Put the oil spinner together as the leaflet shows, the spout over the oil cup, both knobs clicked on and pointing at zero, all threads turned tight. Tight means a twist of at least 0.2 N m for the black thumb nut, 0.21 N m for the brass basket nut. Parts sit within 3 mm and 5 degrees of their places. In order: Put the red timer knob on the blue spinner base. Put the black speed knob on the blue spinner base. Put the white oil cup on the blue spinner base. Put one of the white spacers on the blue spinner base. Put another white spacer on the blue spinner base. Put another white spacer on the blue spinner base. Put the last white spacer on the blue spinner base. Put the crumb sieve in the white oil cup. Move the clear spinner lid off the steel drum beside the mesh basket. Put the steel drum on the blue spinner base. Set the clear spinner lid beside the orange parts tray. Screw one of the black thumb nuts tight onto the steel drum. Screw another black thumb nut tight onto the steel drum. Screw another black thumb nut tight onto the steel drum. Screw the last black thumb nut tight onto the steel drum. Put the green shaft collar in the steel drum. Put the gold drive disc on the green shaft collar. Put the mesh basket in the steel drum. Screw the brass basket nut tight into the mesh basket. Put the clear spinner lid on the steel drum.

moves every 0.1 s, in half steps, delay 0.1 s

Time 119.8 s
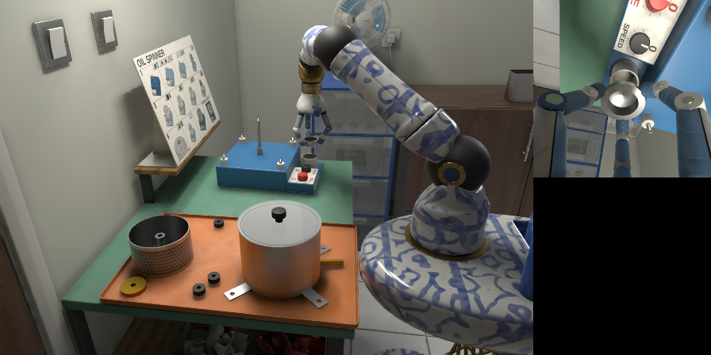C526 R528620560500600500409500542047t500469646i528516646m472516646e531539480

R497530501
R496538501
R496538501
R498534499
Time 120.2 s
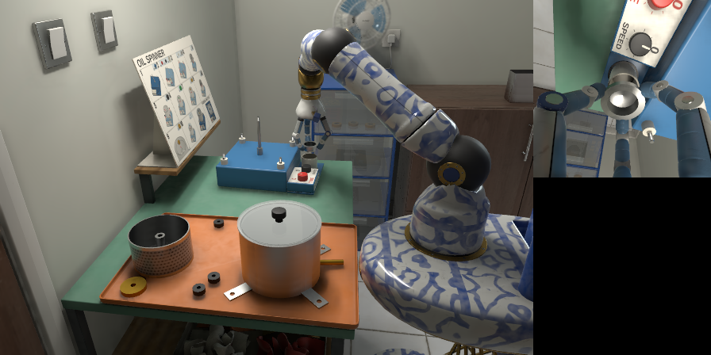C526 R527626560500600500409500542047t500469646i528516646m472516646e530542482

R500528500
R501516498
hold
hold
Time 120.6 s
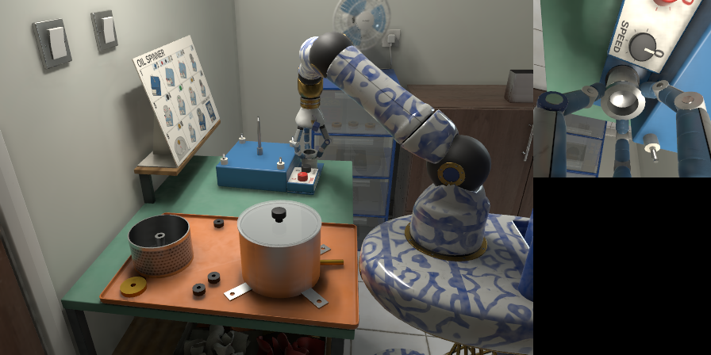C526 R527631560500600500409500542047t500469646i528516646m472516646e529543482

hold
R500506500
R500512500t500508497i489494496m511494496
Rt500503499i496498499m504498499
R500502500t500499500i501500500m499500500
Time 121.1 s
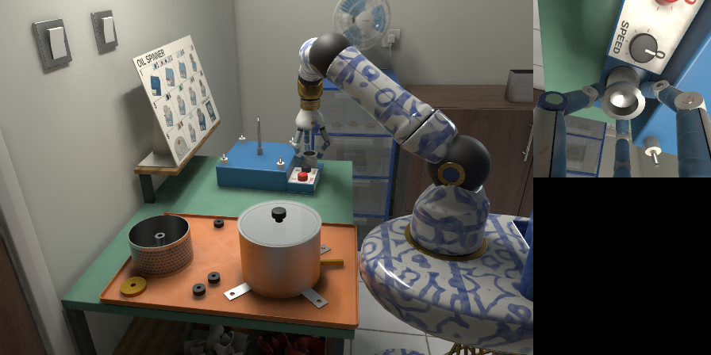C526 R527633560500600500409500542047t500469646i528516646m472516646e529544483

Rt500499500i501501500m499501500
Rt500498500i501501500m499501500
Rt500498500i502501500m498501500
Rt500494500i505503500m495503500
Ri504502500m496502500
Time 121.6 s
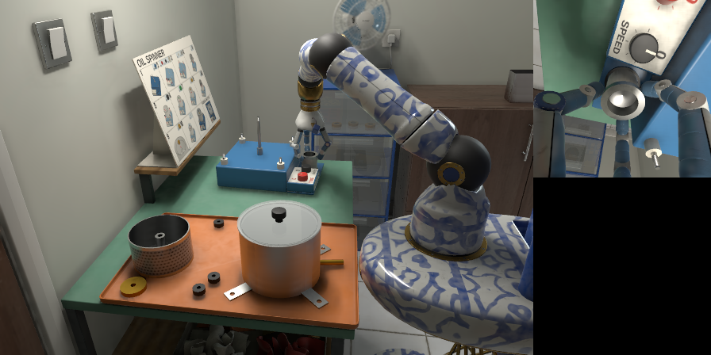C526 R527633560500600500409500542055t500465646i531518647m469518647e529544483

hold
hold
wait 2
R499480496
R497458489t500502500i497499500m503498500
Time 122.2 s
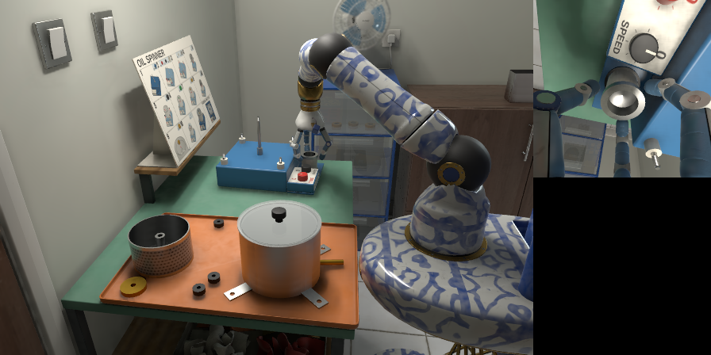C526 R527632560500600500409500542062t500461646i534519647m466520647e529543482

R492438464t500508500i492496500m507495500e499462458
R486432439t500501500i498499500m502499500e497448434
R479438412500500500500t500505499i493496498m507496498e502440415
R478450397500500500500t500503500i497498500m504498500e507438404
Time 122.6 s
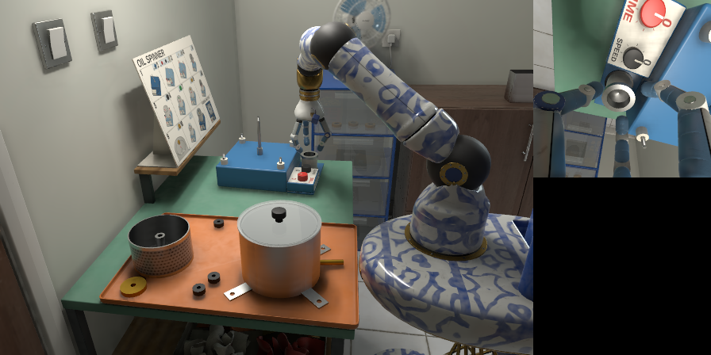C526 R525620551500600501409499542052t500465646i529517647m471517647e530533469

R474464387t500504500i496497500e512442401
R473472385t500504501m502499501e520448402
R473478385500500500500t500502499i497498499m503498499e528454404
R474480383t500506498i492495497m509495497e536458406
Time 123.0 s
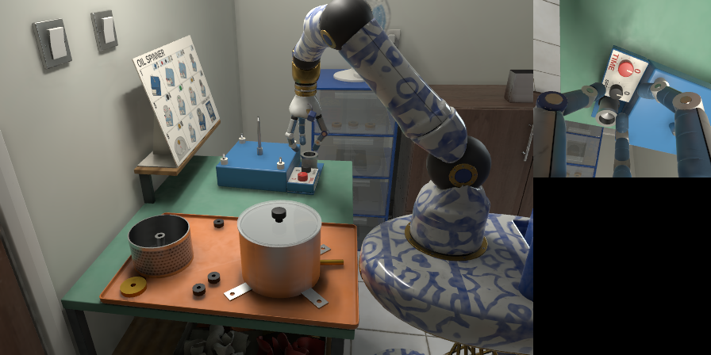C526 R519613527499600502409498542042t500470647i525514646m475515647e534521448

R474482381t500501500i499499500m502499500e543462411
R474482383t500504500i495498499m505497499e551466417
R474482383500500500500t500498502i504502502m496502502e555472423
R474482383t500499501m496502501e559476426
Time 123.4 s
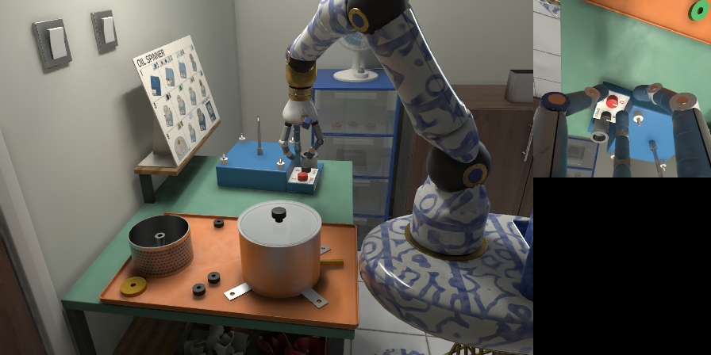C526 R513609503498600503410497542033t500474646i521512645m480512645e545513430

R474484381e557482432
R474484381500500500500e554490435
R474484381e549496431
R474484381e540506431
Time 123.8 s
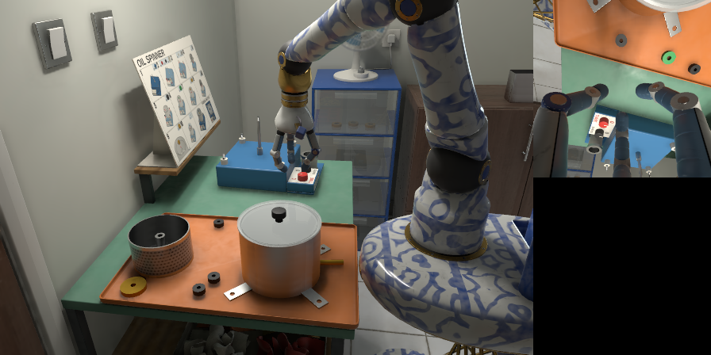C526 R508605478498600504410496542040t500472647i524514647m476514647e557511415

R472486382e535512429
R474486383500500500500e532518430
R476488388e531518434
R478492395499500502500e527518446
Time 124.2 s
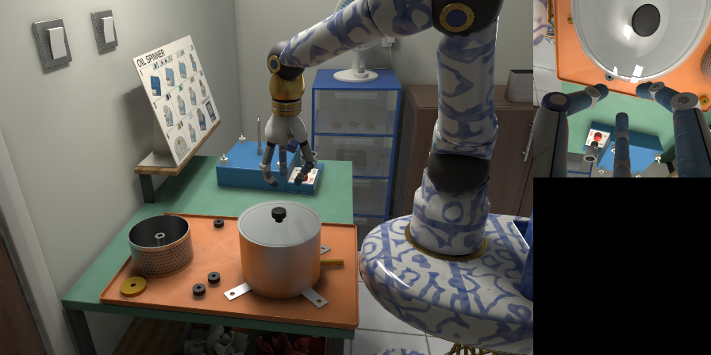C526 R502602454498600505410496542040t500472647i525514647m476514647e564514400

R480498416e519516460
R485500441e510512474
R493502469
hold
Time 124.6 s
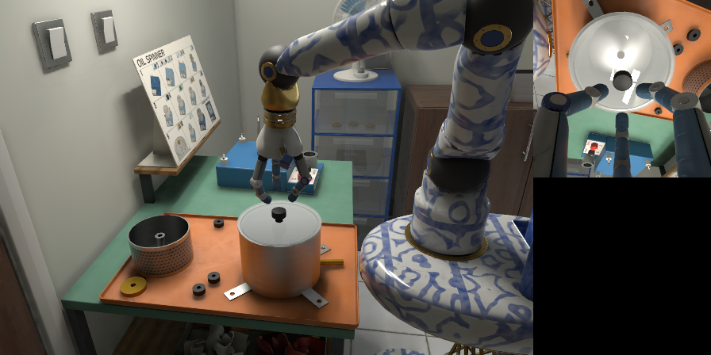C526 R498602438497600505410495543040t500472647i525514647m476514647e567517393

hold
hold
R499510502
R501524503
